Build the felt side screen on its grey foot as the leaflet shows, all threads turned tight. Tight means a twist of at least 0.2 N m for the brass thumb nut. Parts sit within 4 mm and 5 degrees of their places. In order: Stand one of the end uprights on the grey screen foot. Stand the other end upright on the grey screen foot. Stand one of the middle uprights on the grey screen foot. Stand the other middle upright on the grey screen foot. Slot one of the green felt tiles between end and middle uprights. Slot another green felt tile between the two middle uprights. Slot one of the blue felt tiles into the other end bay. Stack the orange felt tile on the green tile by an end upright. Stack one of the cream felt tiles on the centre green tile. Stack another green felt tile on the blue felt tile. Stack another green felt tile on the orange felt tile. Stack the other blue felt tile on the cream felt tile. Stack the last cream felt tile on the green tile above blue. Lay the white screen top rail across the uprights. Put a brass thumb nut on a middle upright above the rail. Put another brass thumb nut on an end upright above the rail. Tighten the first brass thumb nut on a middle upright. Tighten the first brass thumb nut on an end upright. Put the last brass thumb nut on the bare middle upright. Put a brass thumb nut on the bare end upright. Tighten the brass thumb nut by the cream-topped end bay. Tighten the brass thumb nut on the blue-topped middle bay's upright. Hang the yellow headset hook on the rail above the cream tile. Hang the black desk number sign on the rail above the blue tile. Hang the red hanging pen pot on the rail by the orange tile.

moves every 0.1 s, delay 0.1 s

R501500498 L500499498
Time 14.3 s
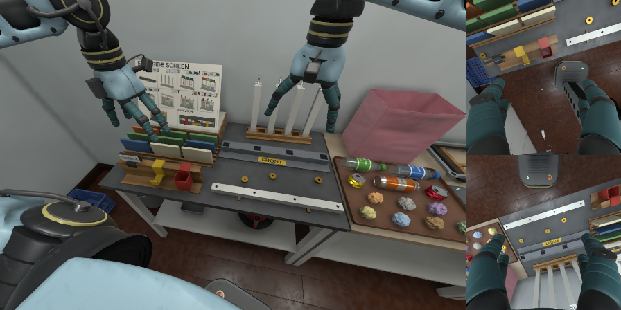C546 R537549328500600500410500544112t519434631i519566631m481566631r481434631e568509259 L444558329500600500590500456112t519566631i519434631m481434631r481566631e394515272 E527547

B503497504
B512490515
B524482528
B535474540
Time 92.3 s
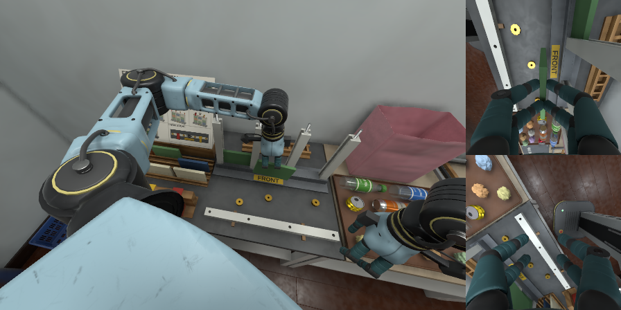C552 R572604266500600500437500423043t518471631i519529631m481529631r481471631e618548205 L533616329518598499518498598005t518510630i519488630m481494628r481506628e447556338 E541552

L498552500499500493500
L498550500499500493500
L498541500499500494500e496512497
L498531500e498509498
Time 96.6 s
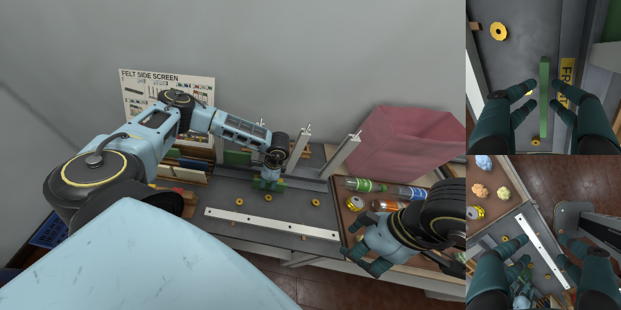C552 R572604266500600500437500423043t518471631i519529631m481529631r481471631e618547205 L533646328500600500518500598018t518518632i519484631m481483631r481517631e461567337 E541552

Lt500494500i500505500m500506500r500495500
Lt500496498i500505498m500505498r500495498
Lt500494497i500510496m500509496r500491496
Lt500492496i500514494m500513494r500487494
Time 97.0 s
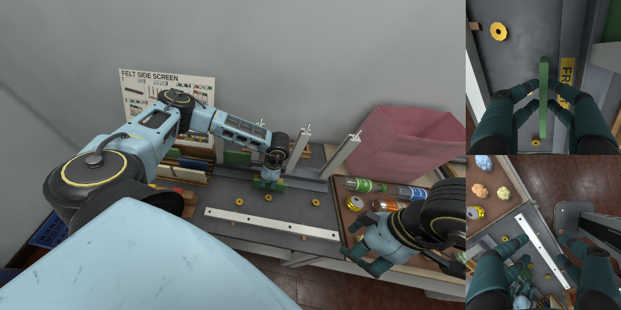C552 R572604266500600500437500423043t518471631i519529631m481529631r481471631e618547205 L533646328500600500518500598009t518513631i519488631m481488631r481513631e461567337 E541552

Li500512495m500512495
Lm500511496r500489496
Lm500510496r500490496
hold
hold
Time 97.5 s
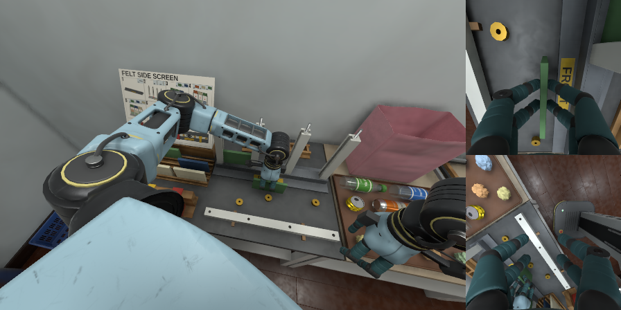C552 R572604266500600500437500423043t518471631i519529631m481529631r481471631e618547205 L533646328500600500518500598005t518511630i519490630m481489630r481511630e461567337 E541552

hold
hold
L499500500
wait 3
L500493499
L499485498
L499471496
L498459495
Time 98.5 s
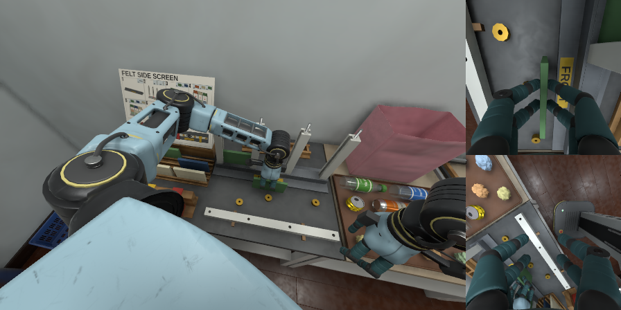C552 R572604266500600500437500423043t518471631i519529631m481529631r481471631e618547205 L533642328500600500518500598005t518511630i519490630m481489630r481511630e460565337 E541552

L499447494e495476505
L499439493
L499434495
L499433497
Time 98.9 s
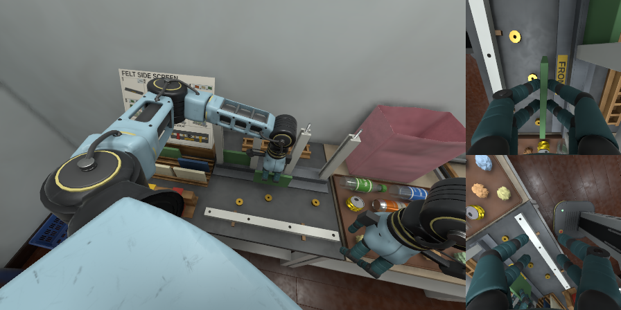C552 R572604266500600500437500423043t518471631i519529631m481529631r481471631e618548205 L533623326501600500518500598005t518511630i519490630m481489630r481511630e458558339 E541552

L499432499
L499432501
L500432502
L500432502
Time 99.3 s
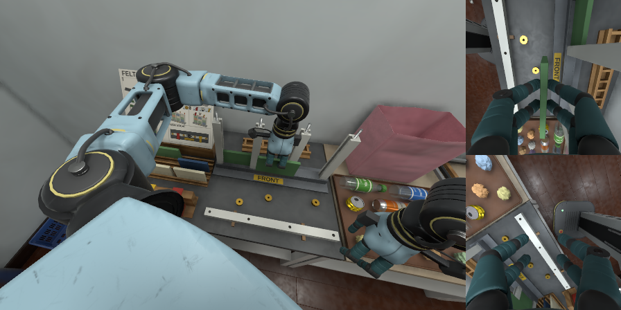C552 R572604266500600500437500423043t518471631i519529631m481529631r481471631e618548205 L533601327501600500518500598005t518511630i519490630m481489630r481511630e457549339 E541552

L500432502
L500434504
L499443517
L499456531
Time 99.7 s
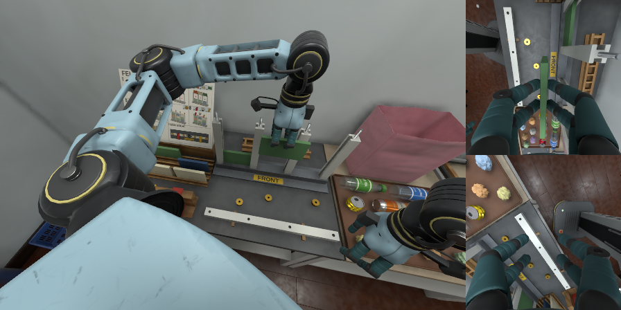C552 R572604266500600500437500423043t518471631i519529631m481529631r481471631e618548205 L533580329500600500518500598005t518511630i519490630m481489630r481511630e459542339 E541552

L502474540
L505488542
L509497538
L511500532
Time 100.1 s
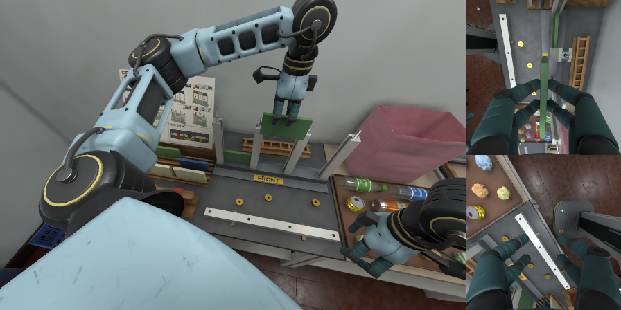C552 R572604266500600500437500423043t518471631i519529631m481529631r481471631e618547205 L534573342500600499518501598005t518511630i519490630m481489630r481511630e461539338 E541552

L510500525
L506500519
L503501512
L500502506
